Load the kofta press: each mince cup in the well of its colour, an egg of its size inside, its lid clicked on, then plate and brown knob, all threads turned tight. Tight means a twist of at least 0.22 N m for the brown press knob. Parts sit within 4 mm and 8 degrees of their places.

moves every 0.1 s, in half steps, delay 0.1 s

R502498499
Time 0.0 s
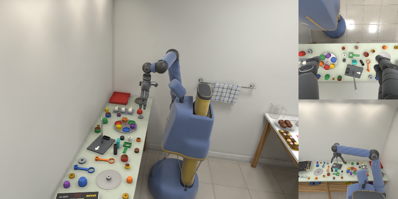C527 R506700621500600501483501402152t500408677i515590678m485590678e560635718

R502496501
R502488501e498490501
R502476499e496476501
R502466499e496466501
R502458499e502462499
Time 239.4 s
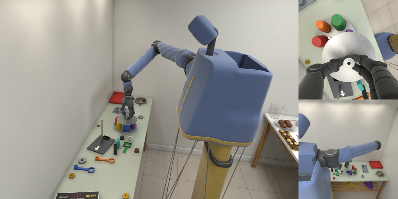C527 R472760661500600500581500441020t500478676i515518678m485521678e529624737

R486500595
R486502587e546492518
R487504569
R492506539
R498510513
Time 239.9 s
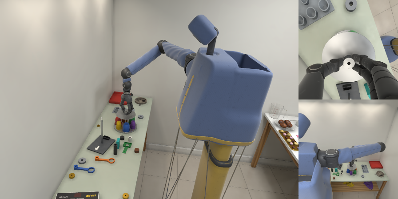C527 R467762683500600500581500441020t500478676i515518678m485521678e541622742

R502506499
R503504496
R503502496
R502502499
R502502499
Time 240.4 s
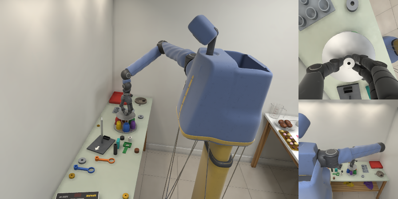C527 R467764684500600500581500441020t500478676i515518678m485521678e541623742

R503502496
hold
R502498499
hold
hold
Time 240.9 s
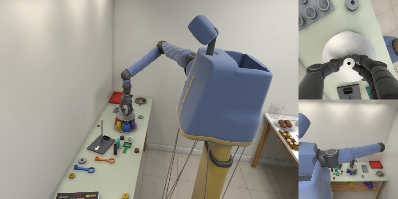C527 R467766684500600500581500441020t500478676i515519678m485521678e540624742

R504506498
R502518499
R502532499
R502538499
R502528499
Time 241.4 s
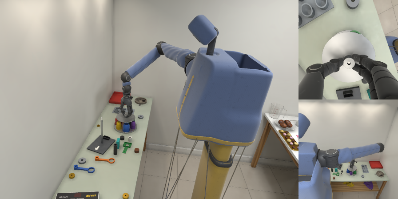C527 R467772684500600500581500441020t500478676i515519678m485521678e539625741

R502512499
hold
hold
hold
hold
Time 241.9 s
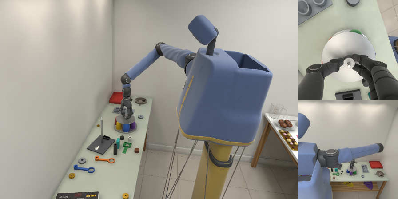C527 R467775684500600500581500441020t500478676i515519678m485521678e537627740

R502496499t500512495i500491497m500489496
Rt500499500i500499500m500499500
Rt500499500i500501500m500501500
Rt500498500i500503500m500503500
Rt500497500i500504500m500503500
Rt500492500i500510500m500508500
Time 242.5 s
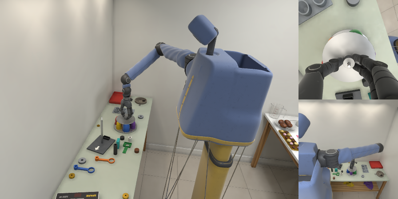C527 R467775684500600500581500441025t500475676i515521678m485524679e537627740

Rt500491500i500513500m500511499
Ri500509500m500508499
Rm500503499
hold
Rm500499500
hold
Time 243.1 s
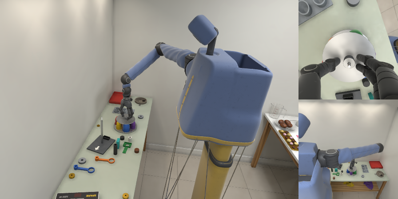C527 R467775684500600500581500441045t500466676i515533678m485534678e537627740

R503486496
R503466496
R508450482500496500500
R518442454500486500500e501480502
R527454428500478500500
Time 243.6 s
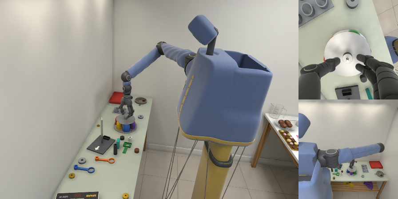C527 R468768681500600500582500443045t500465676i515533678m485533678e539626741

R531480410500474500500
R532500405501470497500
R534506404501468497500e445510478
R536508403499470498500e442510473
R534506404500472500500e441514471
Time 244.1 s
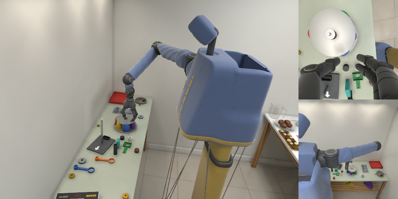C527 R477765657500600501595500468045t500465676i515533678m485533678e529625737

R537508405500470500500e439518467
R537508402499470498500e434520463
R537508402499470498500e430522456
R536506403500470500500e427522451
R533506402500470500500
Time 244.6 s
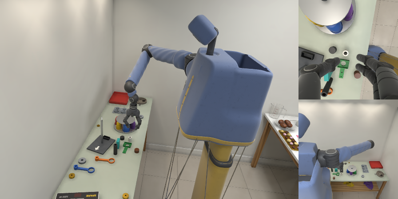C527 R486767631500600500600500496045t500465676i515533678m485533678e509630725

R534508404499470498500
R534520408499470498500
R532538416500474500500e438548433
R529550427498478501500e452550437
R523552442498482501500
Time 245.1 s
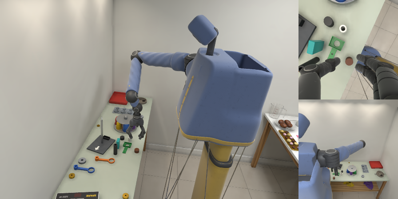C527 R495774606500600500597500523045t500465676i515533678m485533678e487641705

R516542459500486500500
R511526474500492500500
R507512484
hold
hold
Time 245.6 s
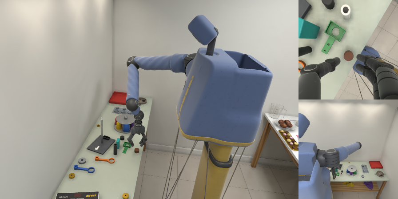C527 R498783598500600500595500531045t500465676i515533678m485533678e480650694

hold
hold
hold
R502522499500498500500
R502546499
R502554499
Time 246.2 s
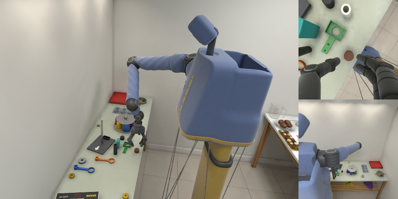C527 R498785598500600500595500532045t500465676i515533678m485533678e480652694

R501548497e509526500
R504530498
R503512496
R502502499
R502500499
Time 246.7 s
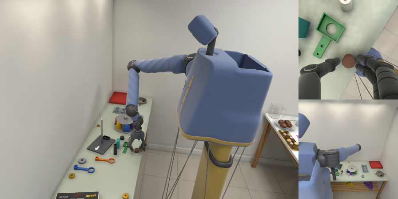C527 R498796598501600500595499532045t500465676i515533678m485533678e482658693

hold
hold
Rt500504500i500495500m500496500
Ri500494500
Rt500504500m500495500
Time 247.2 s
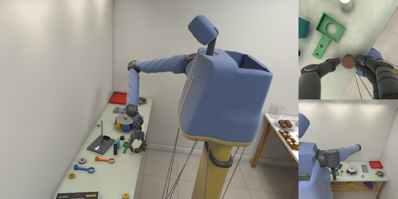C527 R498797598500600500595500532041t500467676i515531678m485531678e482658693

Rt500504500i500494500m500496500
Rt500504500i500494500m500496500
Rt500504500i500494500m500496500
Rt500500501i500499499m500501500
Rt500509497i500493497m500494498
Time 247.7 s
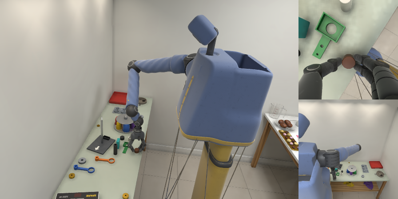C527 R498796598500600500595500532032t500471677i515524679m485527678e482658693

Rt500519493i500486495m500487496
Rt500525489i500481493m500481494
R501494497t500524490i500481493
R501476497i500480493m500481494
R502454499t500523491
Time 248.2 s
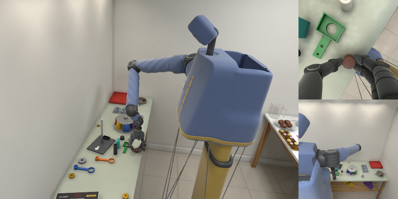C527 R498796598500600500595500532028t500474675i515523678m485526677e482658693

R499428507
R494412519500498500500e508434535
R488412536500496500500
R481420554500496500500
R477438570502494499500
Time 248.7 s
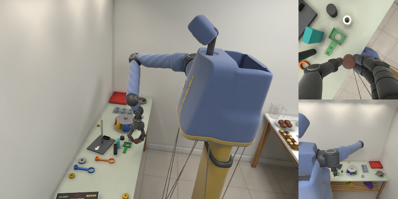C527 R496775605500600499594501534028t500474676i515523678m485525677e484644701

R474456581502492499500
R470472587502492499500e577454579
R470482592500492500500e585462572
R469486592500492500500e588468568
R470488592500492500500e586472562
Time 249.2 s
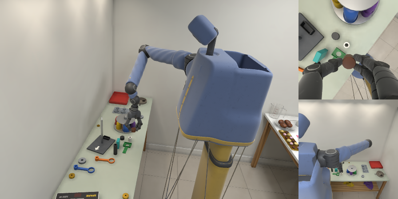C527 R487767628500600499591500541028t500474676i515523678m485525677e502631721

R469486592503492501500
R468486591503492501500
R468486591501492502500
R469486592500492500500
R470486594500492500500e564484529
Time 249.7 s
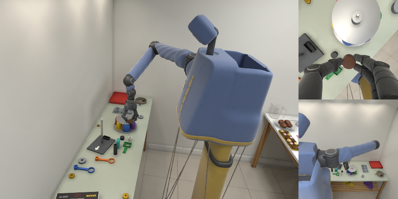C527 R478764654500600500588500548028t500474676i515523678m485525677e524625735

R471486589501492502500e557484526
R474488581503492501500e546488521
R477488567503494501500
R484490545503496501500
R492494523
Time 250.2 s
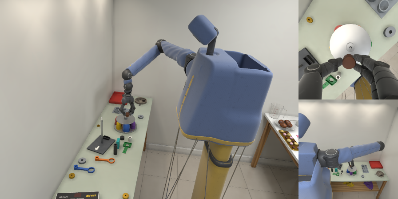C527 R470761677500600500584500554028t500474676i515523678m485525677e538621741

R498496508
R500496500500500500500
hold
hold
hold
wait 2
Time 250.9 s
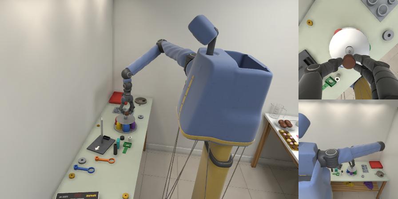C527 R469761679500600500584500554028t500474676i515523678m485525677e539621741

R494506515
R487514530
R490514524
R498510508
R500506500
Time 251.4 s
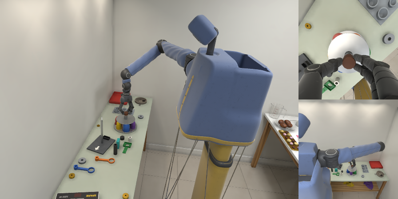C527 R467764683500600500584500554028t500474676i515523678m485525677e539621741

R503504496
R503504496
R502504499
R502504499
R504504498
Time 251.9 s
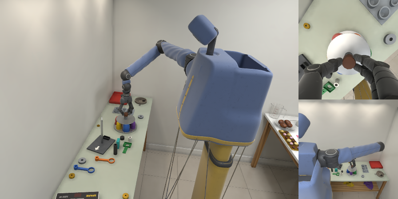C527 R467766683500600500584500554028t500474676i515523678m485525677e538622741

R502502499t500518494i500485496m500485495
Rt500516495i500487496m500487496
hold
hold
R504500498
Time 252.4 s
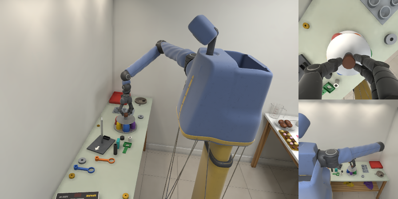C527 R467767683500600500584500554029t500473676i515523678m485525677e538623741

R504504498
R502504499
R502502499500502500500t500518494i500486496m500486496
R502500499500516500500t500520493i500484495m500484495
R502500499500532500500t500523491i500483494m500482494e497500499
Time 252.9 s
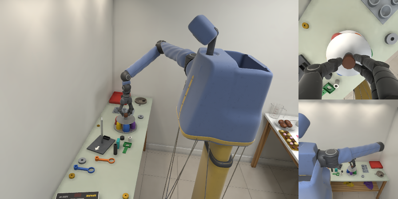C527 R467768683500600500585500553028t500473676i515523678m485525677e538623741

R503500501500552500500t500524490i500482493m500481493
R503500501500570500500t500524491i500482494
R503500501500586500500
R504500503502594499500e503508501
R504500503502596499500
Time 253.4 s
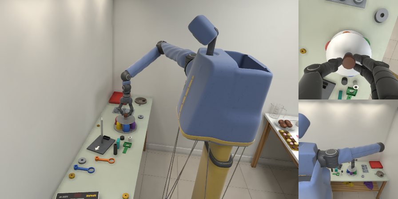C527 R467768684500600499600500493028t500474676i515523678m485525677e539624741

R504500503500596500500e502506499
R505500502500592500500
R505500502500592500500
R505500502500594500500e502506499
R505500502500596500500
